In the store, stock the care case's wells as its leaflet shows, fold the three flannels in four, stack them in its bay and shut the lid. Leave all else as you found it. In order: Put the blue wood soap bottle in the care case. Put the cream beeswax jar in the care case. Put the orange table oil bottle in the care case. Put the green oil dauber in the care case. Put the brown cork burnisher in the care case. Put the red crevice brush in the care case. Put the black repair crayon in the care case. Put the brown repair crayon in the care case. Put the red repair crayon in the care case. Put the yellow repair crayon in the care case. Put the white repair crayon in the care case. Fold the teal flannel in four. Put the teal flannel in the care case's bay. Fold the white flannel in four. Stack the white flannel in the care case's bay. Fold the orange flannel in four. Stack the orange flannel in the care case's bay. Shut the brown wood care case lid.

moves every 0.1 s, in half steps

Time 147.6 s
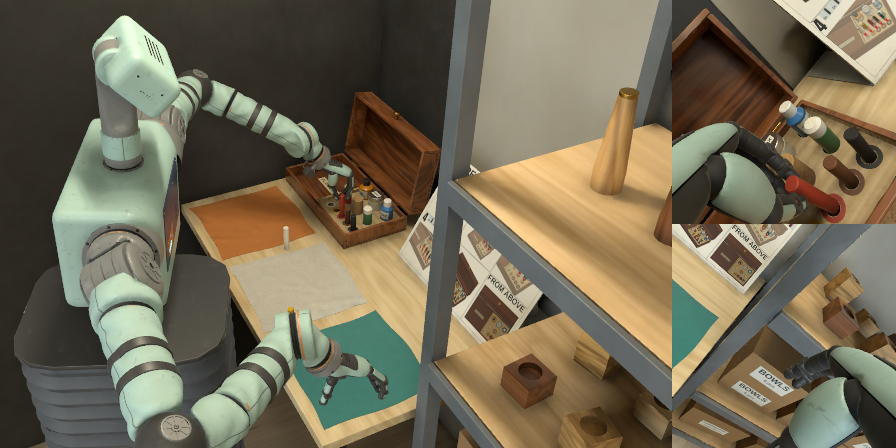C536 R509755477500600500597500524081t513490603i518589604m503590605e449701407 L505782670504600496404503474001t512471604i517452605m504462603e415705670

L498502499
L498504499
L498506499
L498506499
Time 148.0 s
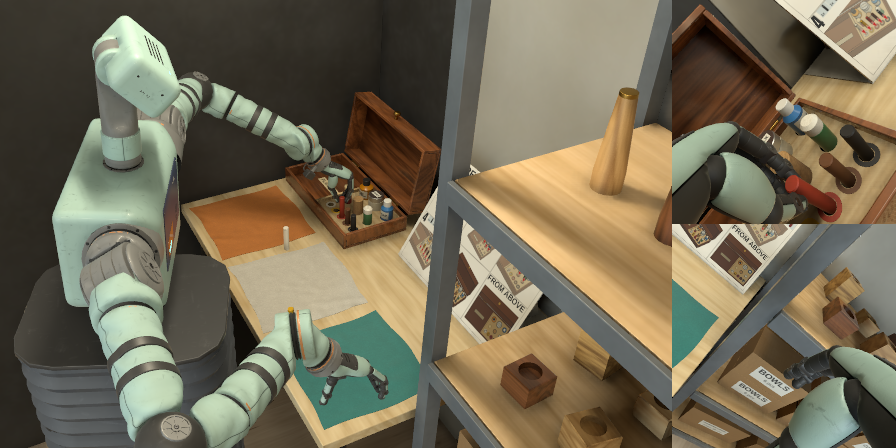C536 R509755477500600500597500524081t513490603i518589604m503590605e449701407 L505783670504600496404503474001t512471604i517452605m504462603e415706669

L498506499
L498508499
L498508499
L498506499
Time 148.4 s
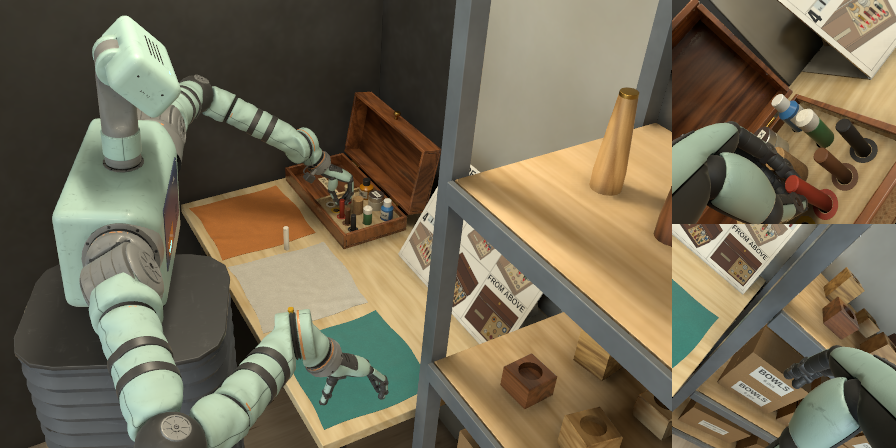C536 R509755477500600500597500524081t513490603i518589604m503590605e449701407 L505786670504600496404503474001t512471604i517452605m504462603e416708669

L498502499
L498502499
L499502497
L499502497
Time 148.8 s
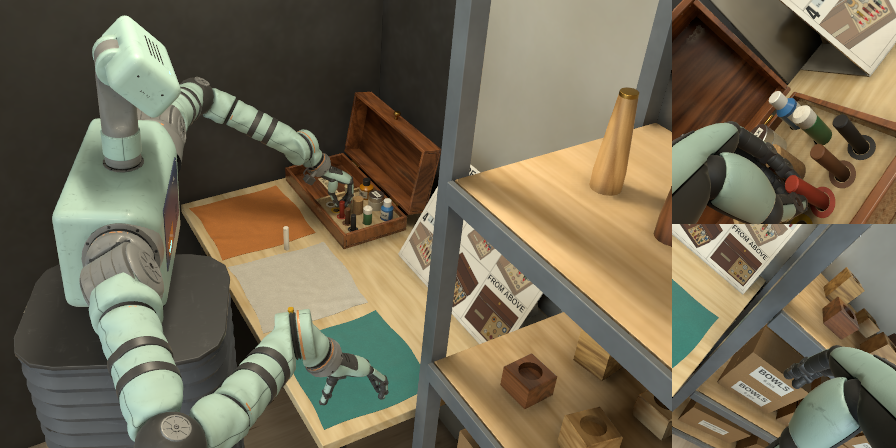C536 R509755477500600500597500524081t513490603i518589604m503590605e449701407 L505787670504600496404503474001t512471604i517452605m504462603e416709669

L498500499
L496500499
L496500499
L498500499
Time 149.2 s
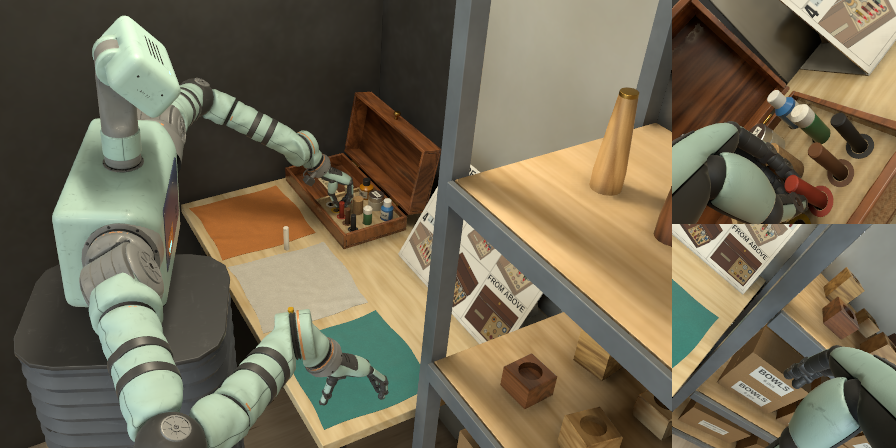C536 R509755477500600500597500524081t513490603i518589604m503590605e449701407 L505787670505600496404503474001t512471604i517452605m504462603e416709669

hold
hold
Lt502492497i500508497
Lt501497499i500503499
Lt500501500i500499500
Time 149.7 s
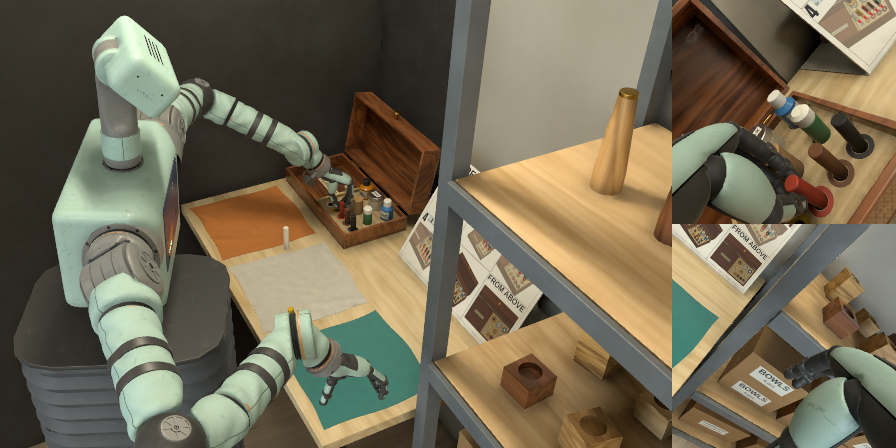C536 R509755477500600500597500524081t513490603i518589604m503590605e449701407 L505787670505600496404503474002t512471604i518451605m504462603e416710669

Lt500501500m500498500
Lt500502500i500498500m500497500
Lt500503500i500498500m500496500
Lt500506500i500495500m500493501
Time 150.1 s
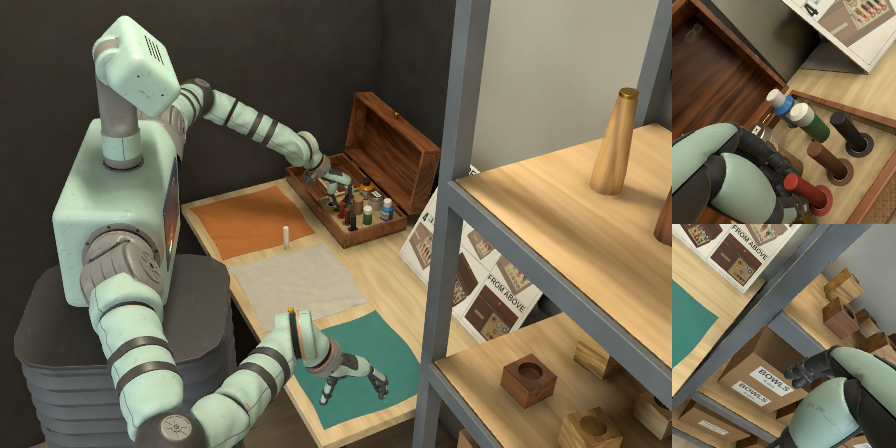C536 R509755477500600500597500524081t513490603i518589604m503590605e449701407 L505788670504600496404503474007t512474604i518449605m504459603e416710669

Lt501504501m500488502
Lt501501501i500498500m500489502
Lm500492501
hold
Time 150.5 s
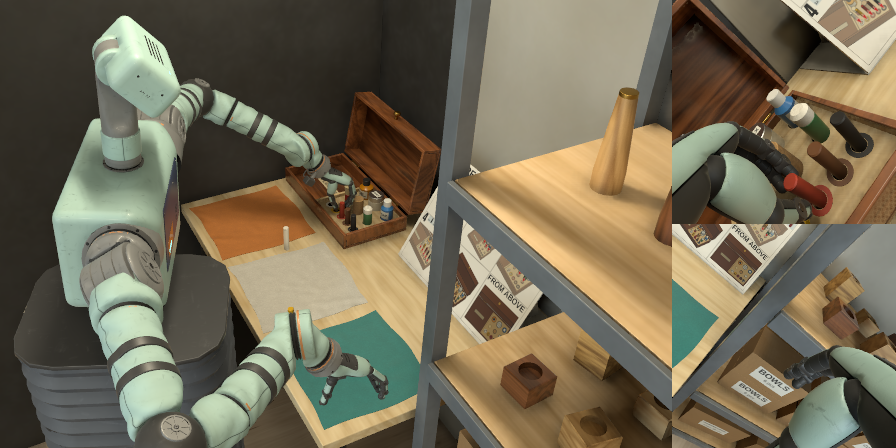C536 R509755477500600500597500524081t513490603i518589604m503590605e449701407 L505788670504600496404503474017t513476605i518446605m504447605e416710669

hold
Lm500499501
hold
L499488497t500504499i500496500m500495500
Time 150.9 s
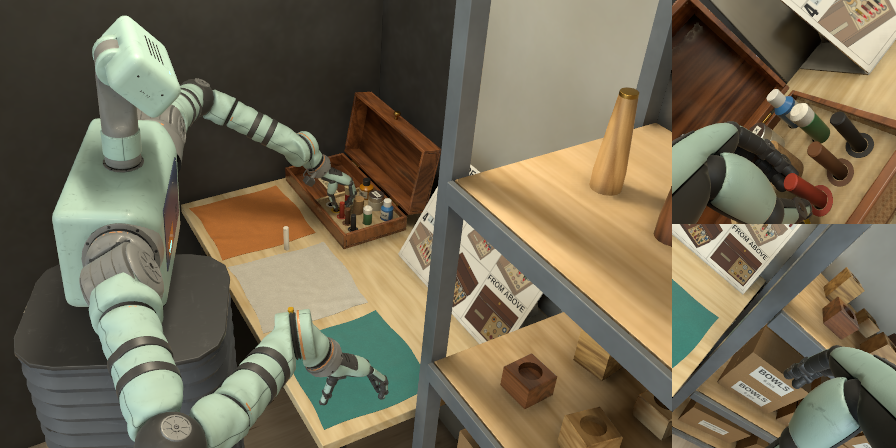C536 R509755477500600500597500524081t513490603i518589604m503590605e449701407 L505788670504600496404503474017t513476605i518446605m503446605e416710669

L499470497t500508500i500492500m500492500
L495458490500502500500
L491456471500506500500t500505500
L485464451502510501500
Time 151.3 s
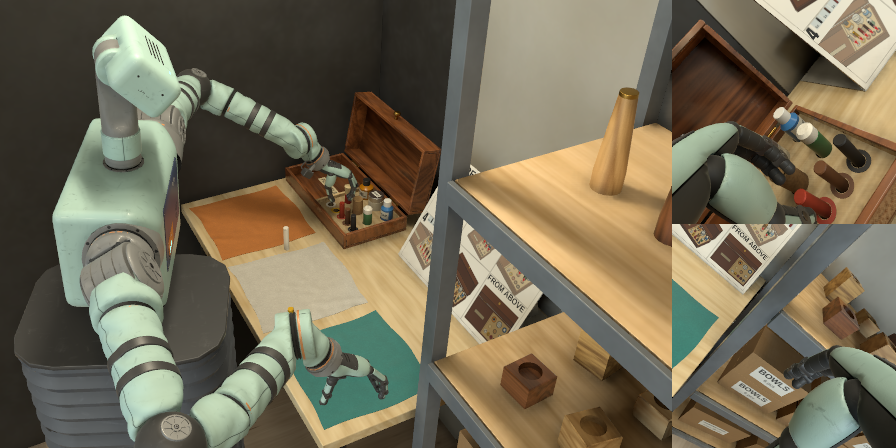C536 R509755477500600500597500524081t513490603i518589604m503590605e449701407 L504780666504600496403503477032t513483605i518438605m503438605e414704670

L480480434502514501500
L477492425500516500500
L476498420500518500500
L476498420500518500500
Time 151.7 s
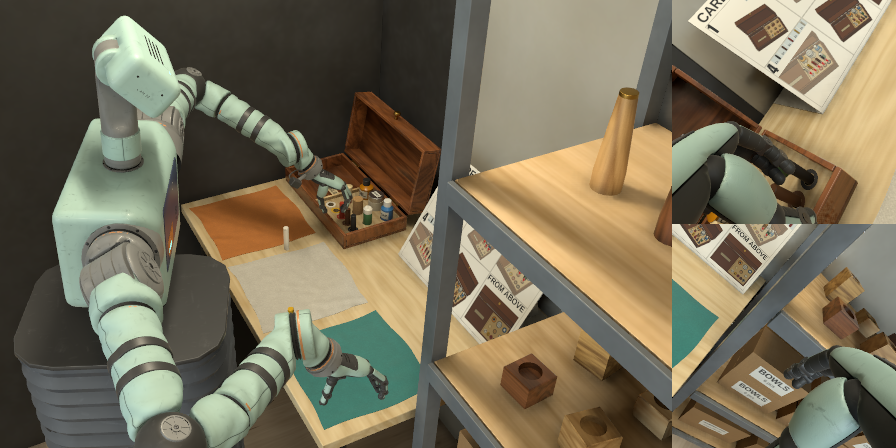C536 R509755477500600500597500524081t513490603i518589604m503590605e449701407 L500778650504600497401504489033t513483604i518438605m503438605e412703670

L478496421499516502500
L476498422501516503500
L476498422502518501500
L476498422500518500500
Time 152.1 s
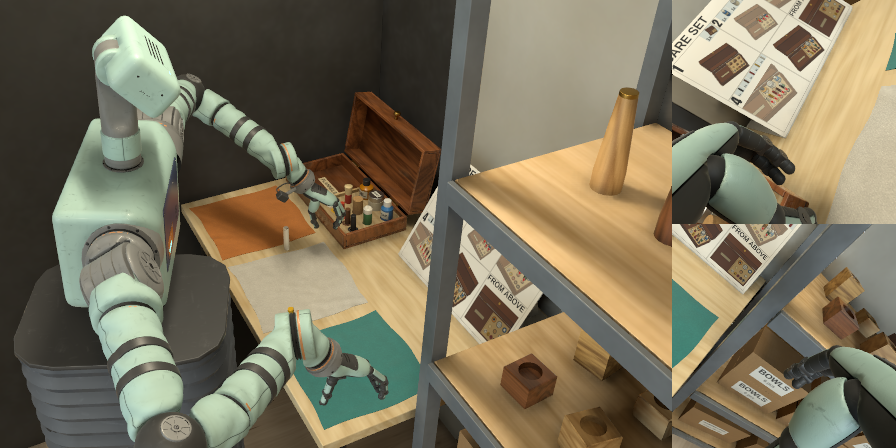C536 R509755477500600500597500524081t513490603i518589604m503590605e449701407 L495778632503600498400503502033t513483604i518438605m503438605e411707669

L476498420499518502500
L478496423500516500500
L478498423500516500500
L478498421499518502500
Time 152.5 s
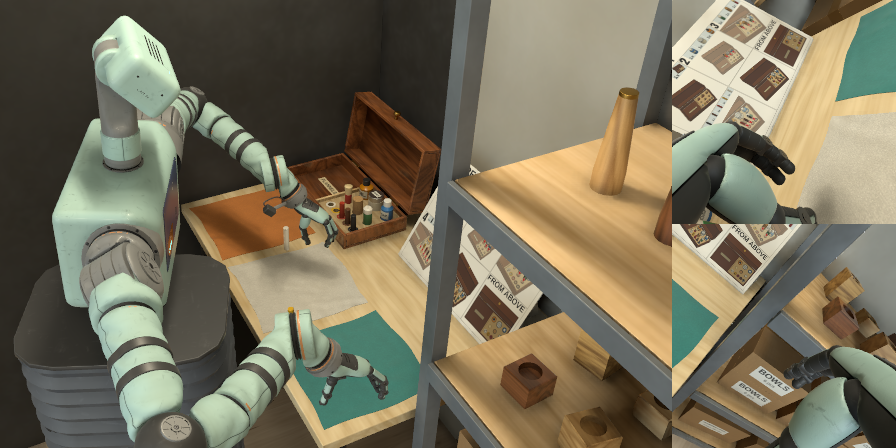C536 R509755477500600500597500524081t513490603i518589604m503590605e449701407 L490778615502600498401502515033t513483604i518438605m503438605e412714667

L476496420501518503500
L476496420502516501500
L478498423500516500500
L478498423500518500500
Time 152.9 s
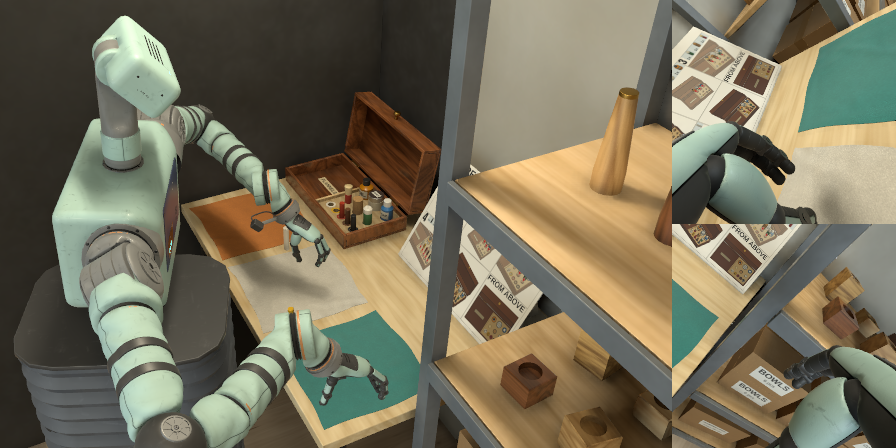C536 R509755477500600500597500524081t513490603i518589604m503590605e449701407 L485779598501600499404501527033t513483604i518438605m503438605e416724663

L476498422500518500500
L478498423499516502500e532544469
L476496420499516502500
L478500423502518501500
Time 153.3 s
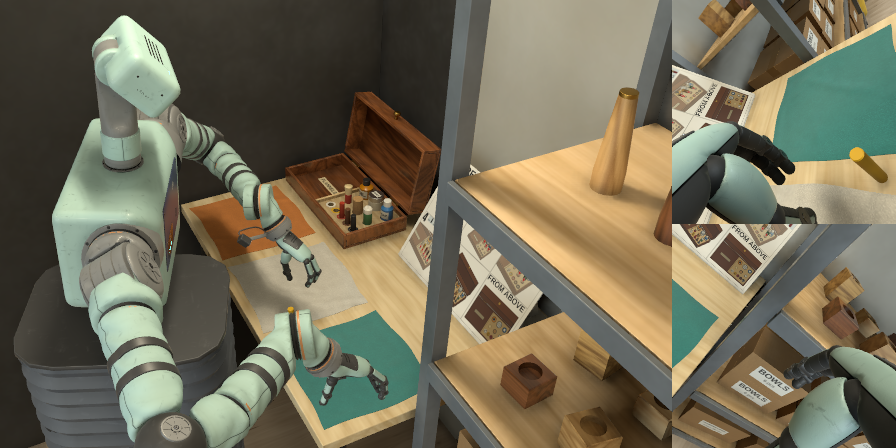C536 R509755477500600500597500524081t513490603i518589604m503590605e449701407 L480779580500600500408500540033t513483604i518438605m503438605e422735656

L477504425502518501500
L481516439500514500500
L489536465
L494546487499502502500
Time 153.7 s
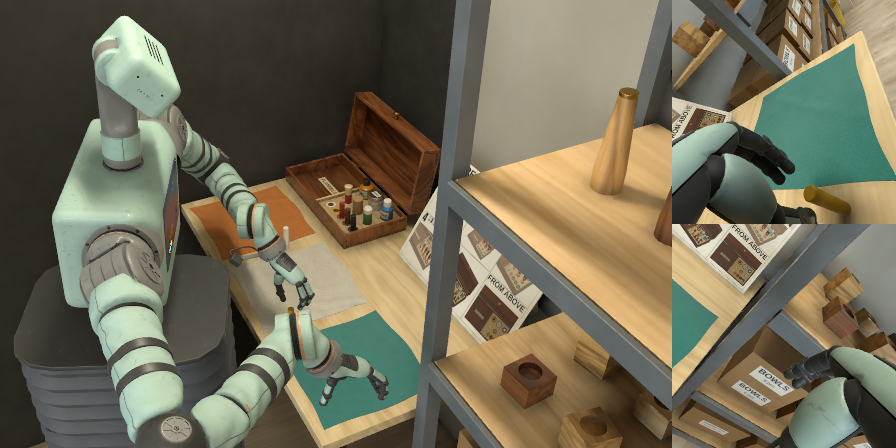C536 R509755476500600500597500524081t513490603i518589604m503590605e449701407 L478785569500600501412500547033t513483604i518438605m503438605e425744647

L496540499
L497526501
L497510501
hold
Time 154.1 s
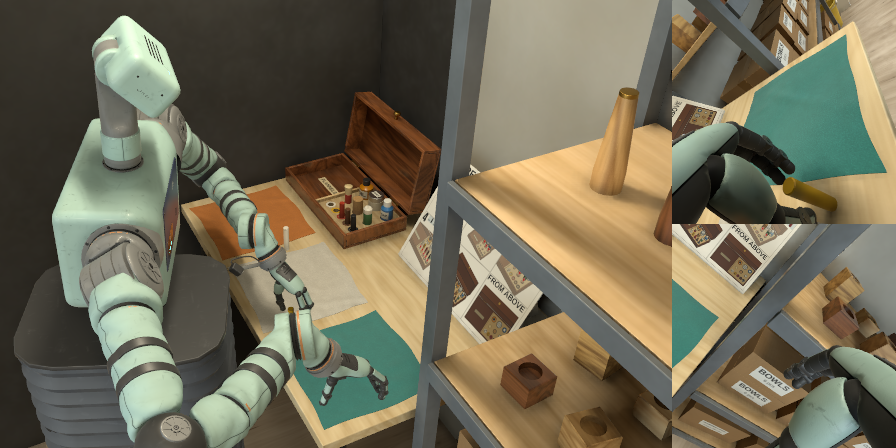C536 R509755476500600500597500524081t513490603i518589604m503590605e449701407 L477790569500600500412499547033t513483604i518438605m503438605e423746646

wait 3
L499498502
L499500502
hold
hold
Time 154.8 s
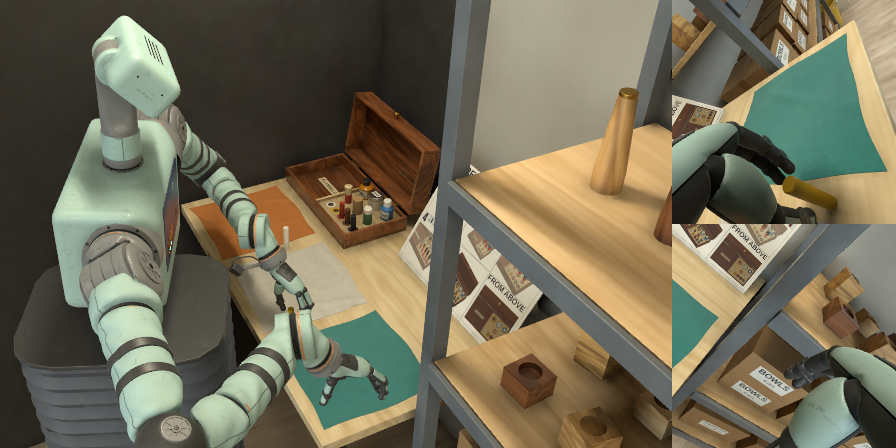C536 R509755477500600500597500524081t513490603i518589604m503590605e449701407 L477790569499600500412499547033t513483604i518438605m503438605e423746646

hold
L498496499499500497500t500495500i500505500m500505500
L498494499
Lt500495500i500505500m500505500
Lt500495500i500505500m500505500
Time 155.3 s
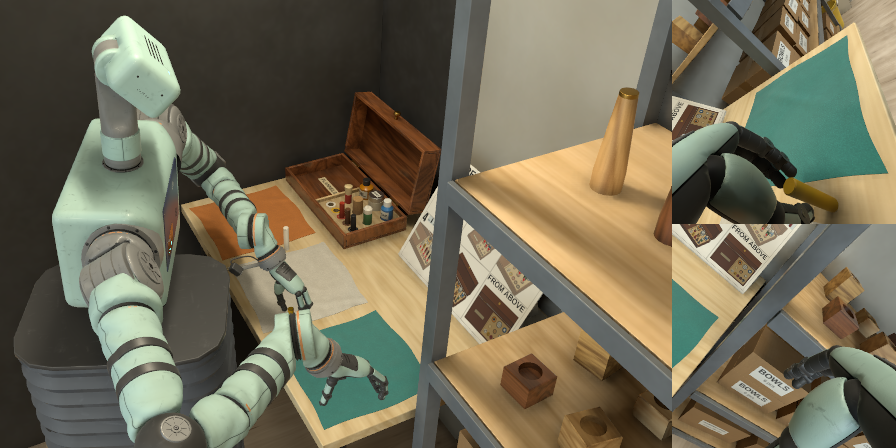C536 R509755477500600500597500524081t513490603i518589604m503590605e449701407 L477790569500600500412501547024t513479604i518442605m503442605e423746646

Lt500496500i500505500m500505500
Lt500496500i500505500m500505500
Lt500496500i500505500m500506500
Lt500496500i500505500m500506500
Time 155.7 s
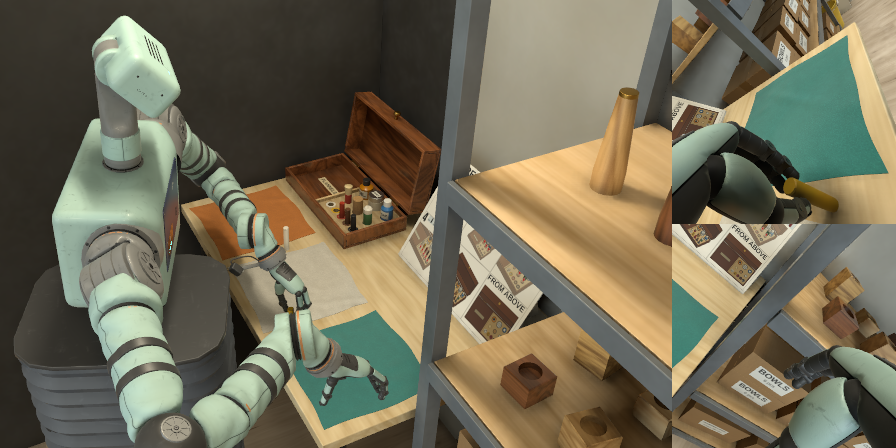C536 R509755477500600500597500524081t513490603i518589604m503590605e449701407 L477790569500600500412500547014t513475605i518448605m504448606e423746646

Lt500496500i500506500m500506500
Lt500499500i500503500m500506500
Lt500501500i500500499m500506500
Lt500495499i500504499m500501499
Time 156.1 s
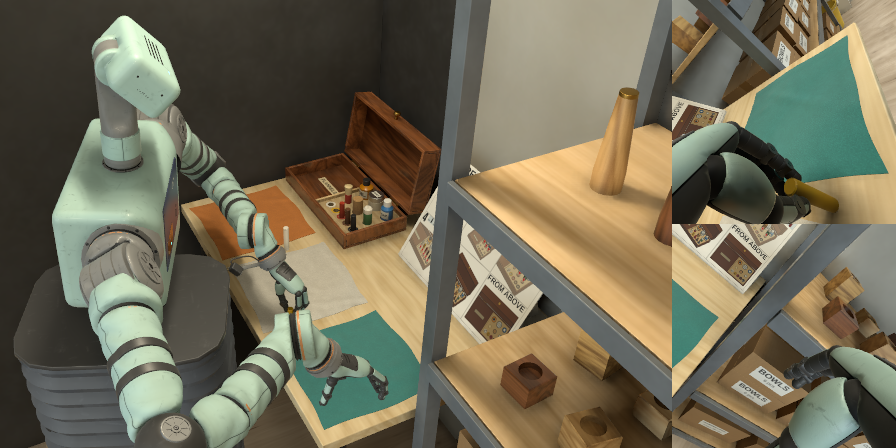C536 R509755476500600500597500524081t513490603i518589604m503590605e449701407 L477790569501600500412501547008t513474605i518450606m503455606e423746646

Lt501490497i499507498m500501498
Lt501486496i499510497m500501498
Lt502487496
Li499511496
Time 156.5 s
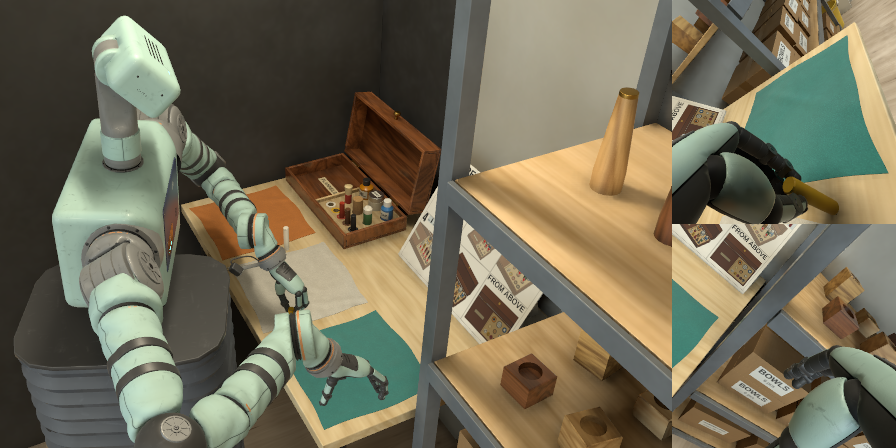C536 R509755477500600500597500524081t513490603i518589604m503590605e449701407 L477790569501600500412501547004t511471604i518451606m503457604e423746646

L497494501
L497478501
L499462504
L506454519500496500500
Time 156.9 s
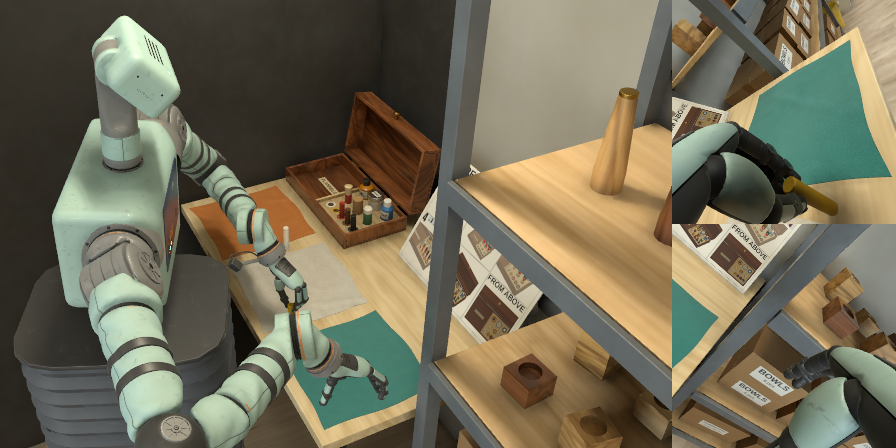C536 R509755477500600500597500524081t513490603i518589604m503590605e449701407 L477786569501600500412501547004t511471604i517451606m503457604e424745647

L512454538500492500500e508464532
L517464556498488499500e498452542
L521474568498486499500
L521478575500486500500
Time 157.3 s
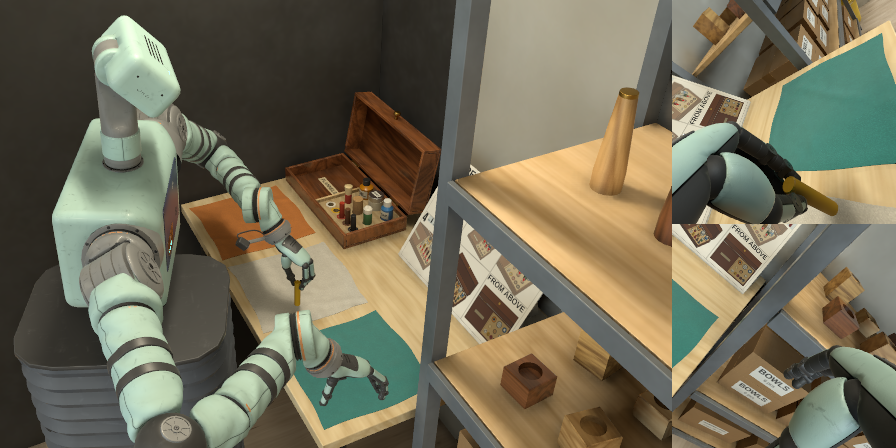C536 R509755477500600500597500524081t513490603i518589604m503590605e449701407 L481778581501600499408501540004t511471604i517451606m503457604e423735656

L522480573501484498500
L522480573499484497500
L522480573500484500500
L524480574500484500500
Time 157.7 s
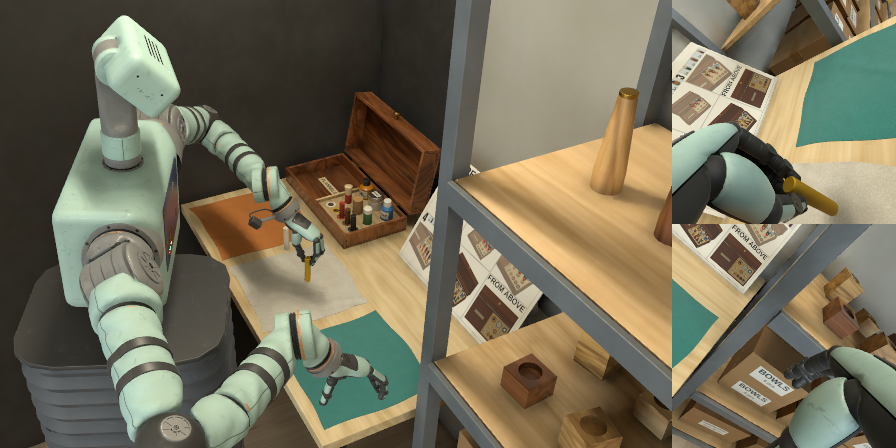C536 R509755477500600500597500524081t513490603i518589604m503590605e449701407 L487774597501600499404501528004t511471604i517451606m503457604e419723664

L524480574501484498500
L522480573501484498500
L520480572498486499500
L519484574498486499500
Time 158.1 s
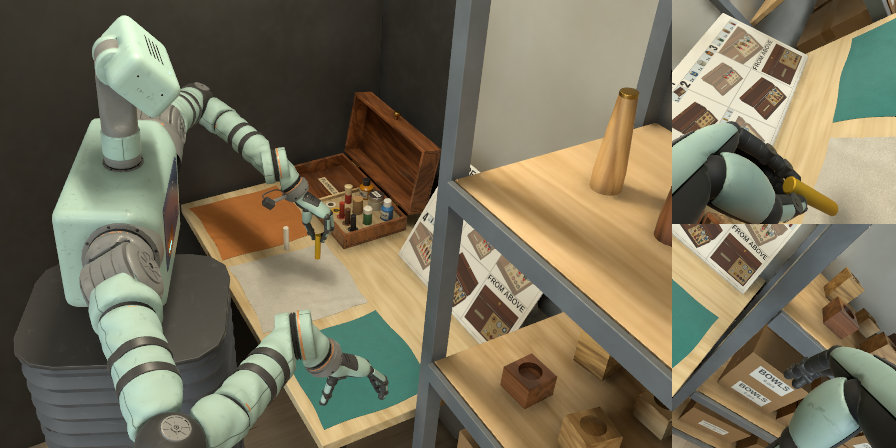C536 R509755477500600500597500524081t513490603i518589604m503590605e449701407 L492770613502600498402502517004t511471604i517451606m503457604e415710668

L517486575501484498500
L514490577501484498500
L512494578500484500500
L509496579500484500500
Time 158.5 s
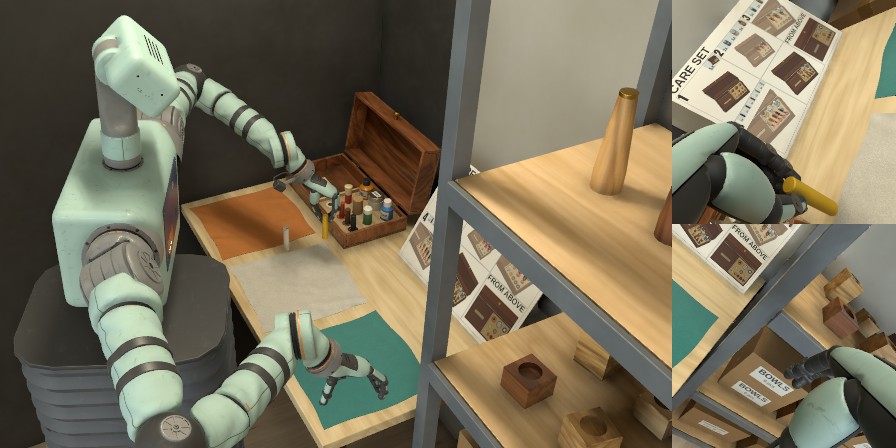C536 R509755477500600500597500524081t513490603i518589604m503590605e449701407 L496768630503600497400503505004t511471604i517451606m503457604e412700670

L507498578501486498500
L508498577501486498500
L508498577500484500500
L508496577500484500500
